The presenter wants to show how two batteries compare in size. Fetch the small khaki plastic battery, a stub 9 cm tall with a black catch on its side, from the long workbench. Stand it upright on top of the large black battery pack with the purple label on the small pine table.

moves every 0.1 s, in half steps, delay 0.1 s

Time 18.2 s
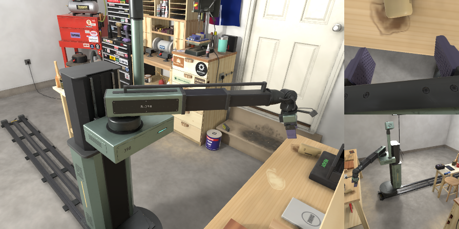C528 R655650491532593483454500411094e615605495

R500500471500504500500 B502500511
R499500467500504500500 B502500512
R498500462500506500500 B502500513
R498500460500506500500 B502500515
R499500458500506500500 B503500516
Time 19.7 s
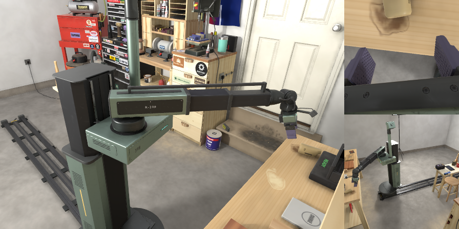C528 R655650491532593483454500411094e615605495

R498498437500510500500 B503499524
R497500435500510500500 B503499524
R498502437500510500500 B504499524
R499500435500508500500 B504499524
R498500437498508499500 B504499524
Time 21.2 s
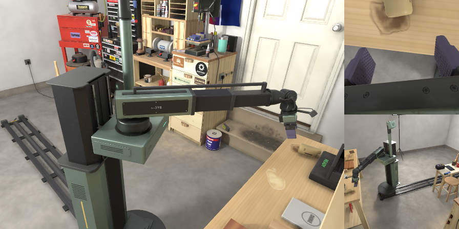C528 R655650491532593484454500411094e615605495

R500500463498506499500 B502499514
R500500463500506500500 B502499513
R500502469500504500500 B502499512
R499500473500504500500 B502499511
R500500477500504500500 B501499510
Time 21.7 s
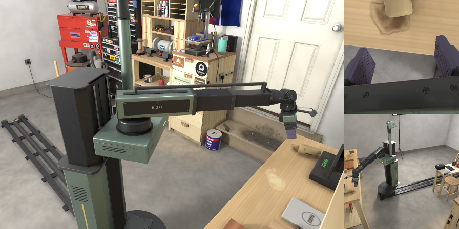C528 R655650491532593483454500411094e614605495

R501500480 B501500508
R500500484500502500500 B501500506
R501500488 B500499505
R498498491500502500500 B500499503
hold
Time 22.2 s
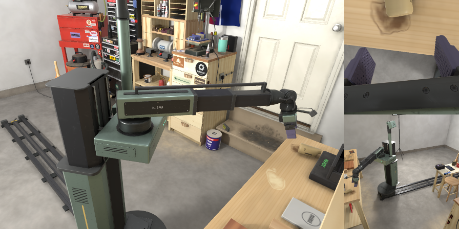C528 R655650491532593484454500411094e614605495

R502500499
hold
hold
R502502499501500502482
R516508496505500512500
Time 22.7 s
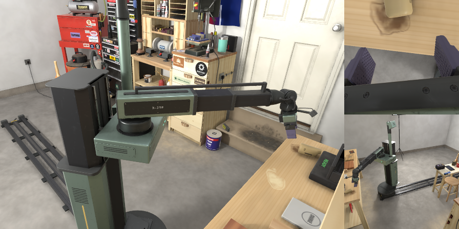C528 R655650491532593483454500411094e615605495

R531512492511500522500
R539514488514500526500
R535510485516500527500
R533508484516500527500
R534504482514500526500
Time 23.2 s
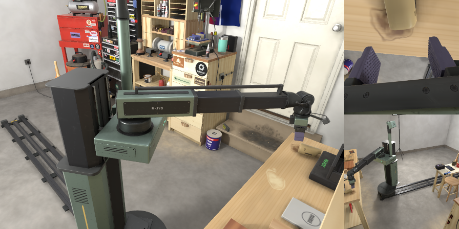C528 R664653488509600496454500411076e635605487

R534502480514500526500
R533498478514500526500
R531496477514498526500
R527494476514500525500
R514496485508500515500
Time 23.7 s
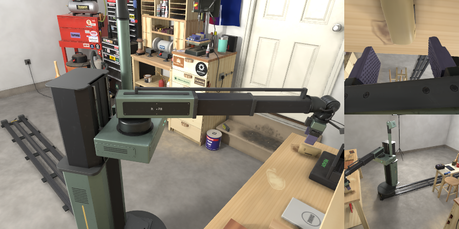C528 R673653482484598508454500411076e656605476

R503498495
hold
hold
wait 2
R500504500
R500516500e501516498
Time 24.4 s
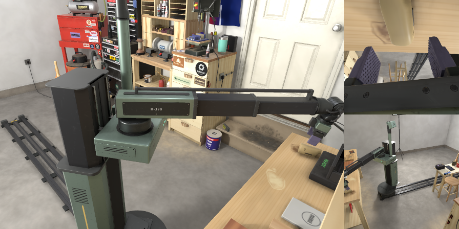C528 R673653481482598509455500411076e657605475

R500534500e500532500
R500548500e500542500
R500556500e498544499
R500556500e498544499
R500554500e500542500
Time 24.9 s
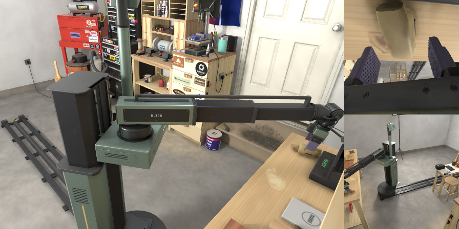C528 R673663481483598509455500411076e657616475

R500550500e502542499
R500538500e505540497
R500520500e502520499
hold
hold
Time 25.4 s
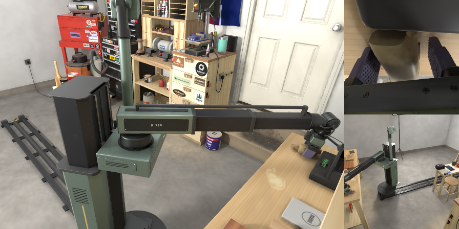C528 R673672481482598509455500411076e657624475

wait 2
R500500500500500500460
R500500500500500500460
R500500500500500500460
hold
R500500500500500500460
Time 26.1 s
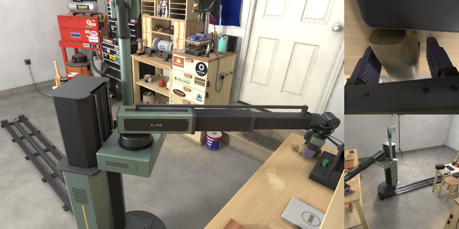C528 R673671481482598509455500411064e657624475

R500500500500500500460
R500500500500500500490
R500500500500500500490
R500500500500500500490
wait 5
R500496500
R500482500e501482498
R500464500e502466499
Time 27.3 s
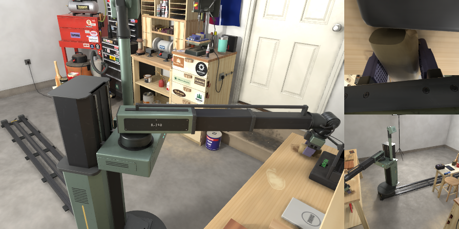C528 R673670481482598509455500411046e657622475

R500452500e502458499
R500448500e502456499
R500454500e502456499
R500464500e500464500
R500482500
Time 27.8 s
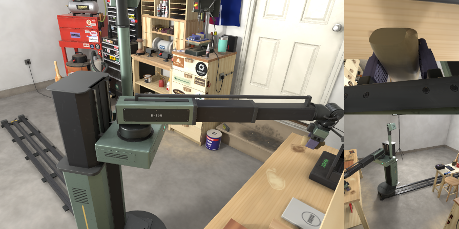C528 R673658481482598509455500411046e657610475

hold
hold
hold
hold
R469502529497496495500
R436502560494492490500
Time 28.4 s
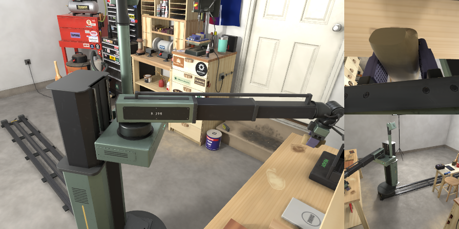C528 R673658481482598509455500411046e654610478

R421502572493492486500
R420502566495492486500
R419502561495490488500
R417502561495490488500
R417500556495490486500
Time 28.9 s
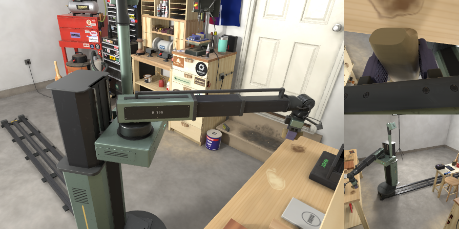C528 R651659500494600502463500407046e626610496

R413500553495490486500
R410500548495490486500
R409498546495490486500
R408498542496490484500
R407496539496490484500
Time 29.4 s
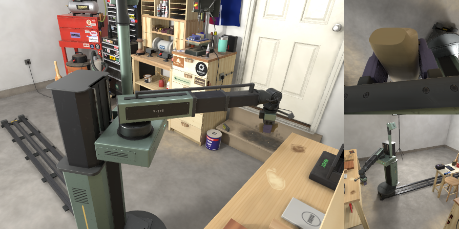C528 R626658513508600498472500404046e595610508

R404496532496490484500
R403496528496490484500
R403494524498490485500
R402494519498490485500
R401492515498490485500
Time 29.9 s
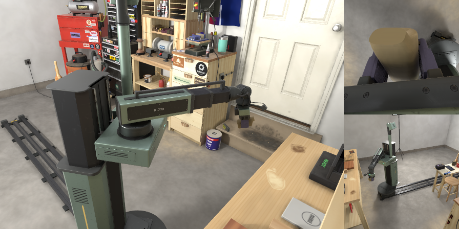C528 R599657521524597496482500402046e561610513

R406492510498488485500
R443494503498492491500
R481498501
hold
R502500501
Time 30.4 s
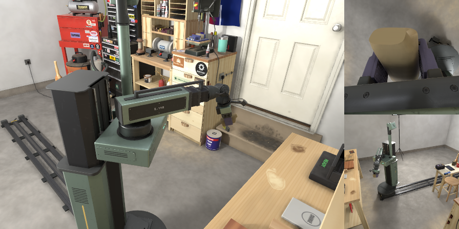C528 R583656523533594496488500401046e545610513

hold
hold
B500501502
B498502506
R500500500 B494503513
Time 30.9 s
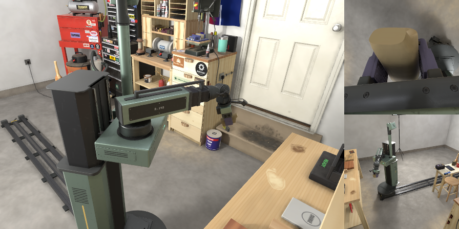C528 R583656524533594496488500401046e545610514

B491505521
B489508528
B487510534
B484512540
B481514546
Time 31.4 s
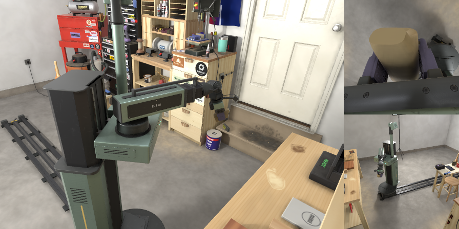C528 R572656542533594499498500400046e534610530

B478517552
B476521558
B475525563
B474528567
B473531570
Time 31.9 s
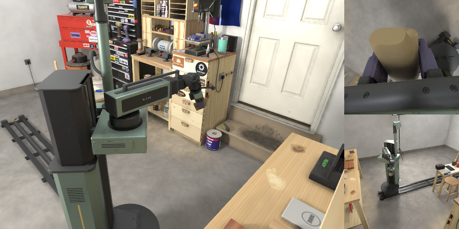C528 R542656579532594507520500402046e506610561

B473535574
B474538577
B475542579
B477545581
B479547582
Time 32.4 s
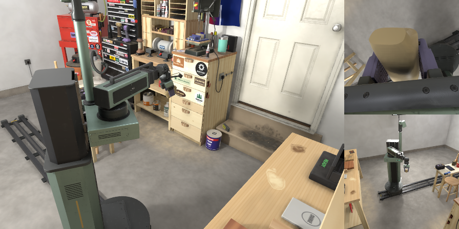C528 R492656624529594516548500412046e462610597

B482549582
B485550582
B488550582
B492549580
B496548578
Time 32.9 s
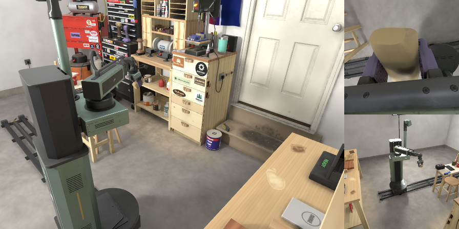C528 R429656661523594524573500432046e410610627

B499546575
B501543572
B503539569
B505536565
B506533560
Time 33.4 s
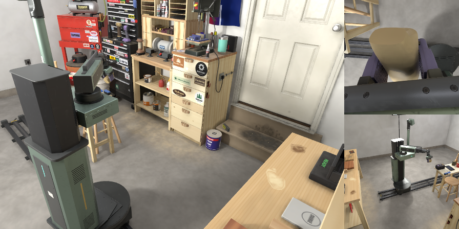C528 R377656681516594529588500452046e373610642

B507529554
B508524549
B507521543
B506518537
B506514530
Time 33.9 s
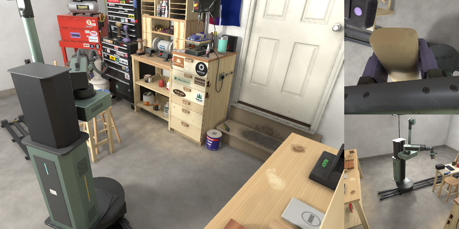C528 R334656689509594532596500473046e336610650

B505510524
B503507517
B502504510
hold
hold
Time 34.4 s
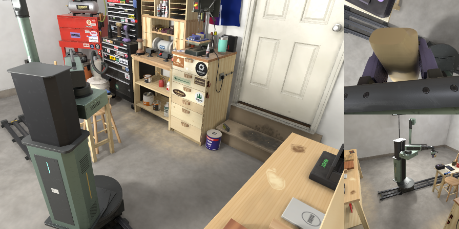C528 R321656690507594532598500480046e328610651

hold
hold
hold
R500504500
R500516500e500516500
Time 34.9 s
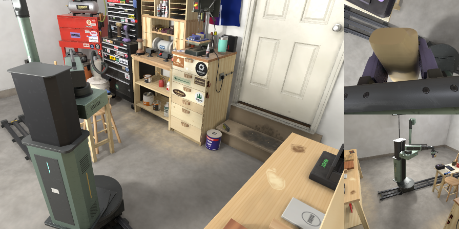C528 R321656689507594532598500479046e328610651

R500530500e500530500
R500542500e500538500
R500554500e501544504
R500556500e501544504
R500554500e499542502
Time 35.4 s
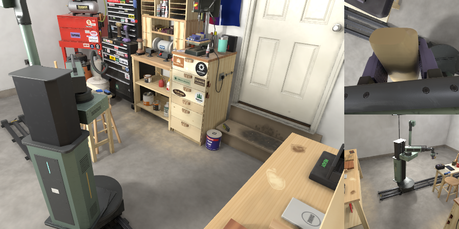C528 R321667690506595531598500479046e328621651

R501554498e500542500
R501554498e500542500
R500552500e500542500
R498554499e499542502
R498554499e500542500
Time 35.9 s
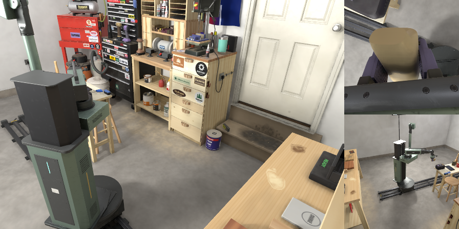C528 R321680689506595531598500479046e328633651

R500546500e501542498
R500534500e499538496
R500516500e501518498
hold
hold
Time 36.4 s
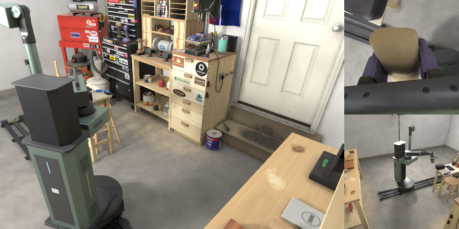C528 R321687690507594532598500479046e328641651

hold
hold
R492492531513508497500
R485482564527516493500
R482478574529518491500
R484474568530516489500
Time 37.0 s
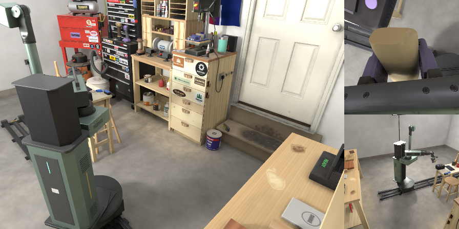C528 R319684698513590543596500472046e323641656

R485470564532516490500
R486468560532518488500
R487464557530518487500
R488462553528518487500
R489460549529518485500
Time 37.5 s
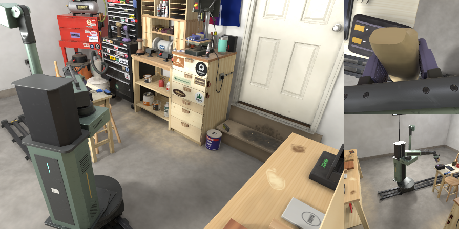C528 R315676715530573562590500456046e312640664

R486458544529518483500
R488456538529518483500
R487454534528518481500
R486452529526516480500
R485450525526518480500
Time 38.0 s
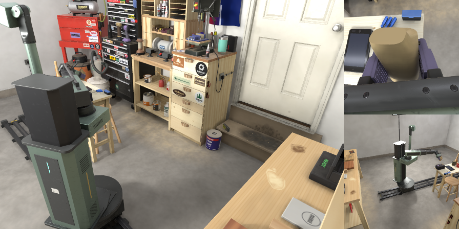C528 R312665726551549571581500442046e299641671

R483448518526518480500
R480446513525518478500
R479446509523518477500
R476448506522516479500
R485466502514510485500
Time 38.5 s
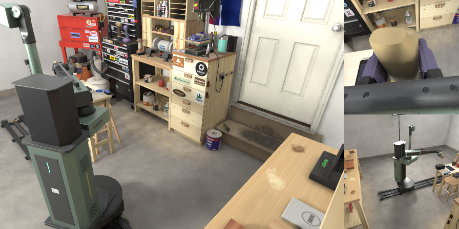C528 R307652730568524569571500430046e288641676

R496486501
hold
hold
hold
R500506500
R500518500e498518499
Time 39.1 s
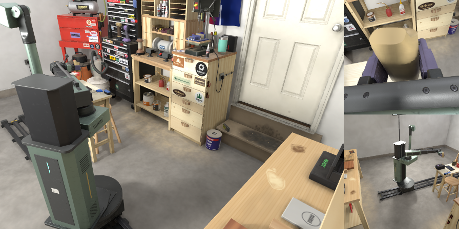C528 R305648730572515567568500427046e285641677

R500530500e498530499
R500540500e498538499
R500550500e499542502
R500556500e499544502
R500554500e499544502
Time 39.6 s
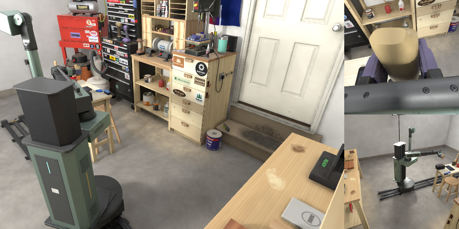C528 R305660731572517567568500427046e285652677

R500552500e500542500
R500548500e498542499
R501550498e498542499
R499548498e498542499
R498548499e498542501
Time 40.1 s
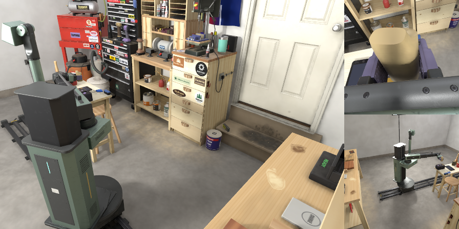C528 R305673730572517567568500427046e285664677

R500548500e499542502
R500550500e499542502
R500548500e499542502
R500548500e499542502
R500544500e499542502
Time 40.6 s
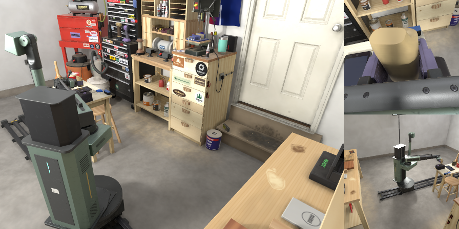C528 R305685730572517567568500427046e285677677

R500534500e498540499
R500520500e498524499
hold
hold
hold
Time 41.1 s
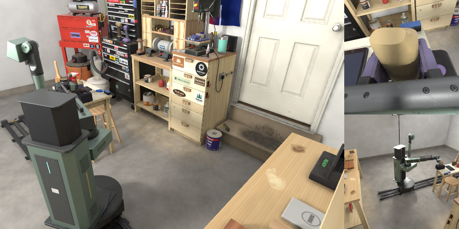C528 R305690730572515567568500427046e285682677

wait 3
R500502500
R500506500e500506500
R500508500e500510500
R500508500e500510500
R500508500e500508500
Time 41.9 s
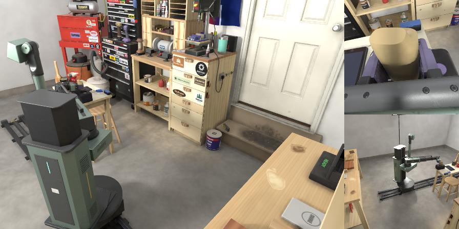C528 R305691730572515567568500427046e285684677

R500508500e500508500
R500508500e500508500
R501506498e500506500
R500504500e500504500
R500500500
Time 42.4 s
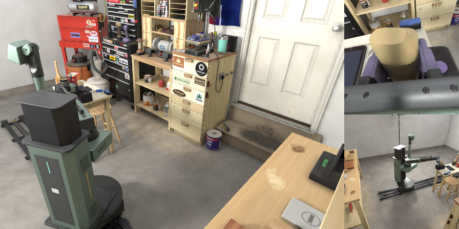C528 R305693730572515567568500427046e285686677

hold
hold
hold
hold
R500500500500500500500
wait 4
R500500500500500500540
R500500500500500500540
R500500500500500500540
R500500500500500500540
R500500500500500500539
hold
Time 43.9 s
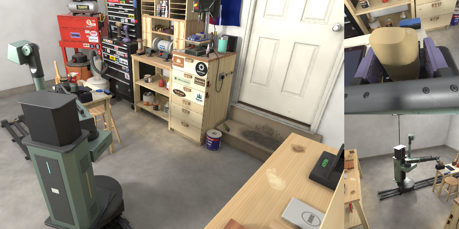C528 R305693730572515567568499427077e285686677

hold
hold
hold
hold
R485500488
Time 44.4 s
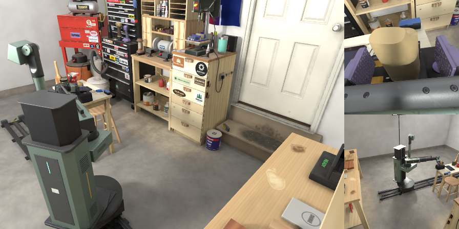C528 R305693730572515567568499427094e285686677

R460500462
R439500442
R427500433
R420500429
R418500426
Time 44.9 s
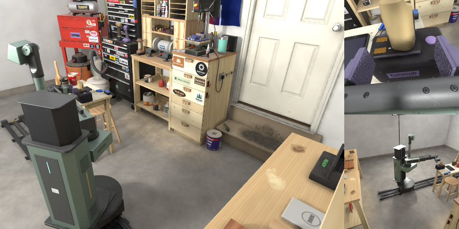C528 R288693715572515568568499427094e271686664

R438500444
R472500474
hold
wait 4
R500500500502500501500
hold
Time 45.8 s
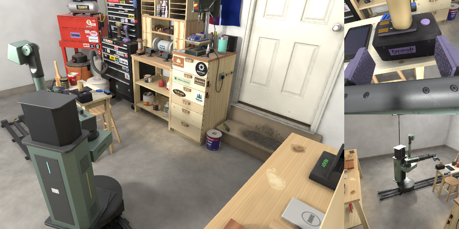C528 R280693707572515567568500427094e264686658

R500500500500500500500
hold
hold
hold
hold
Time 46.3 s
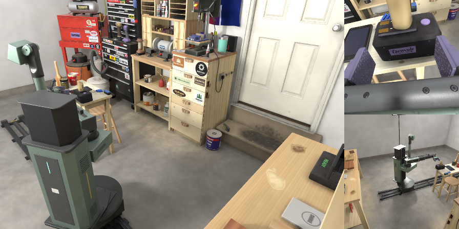C528 R280693707572515567568500427094e264686658

hold
hold
hold
hold
hold
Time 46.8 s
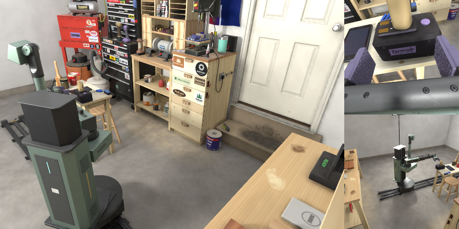C528 R280693707572515567568500427094e264686658

done
